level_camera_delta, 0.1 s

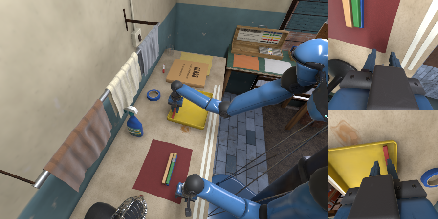R 69 931 815, 0 100 0, -96 0 29, 24. L 78 948 251, -17 98 5, 94 17 -28, 40. Base. Camera 1845, -1 75 66, 100 1 0

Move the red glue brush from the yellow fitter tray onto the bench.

R504500527501500500500 L500500500 B500500500
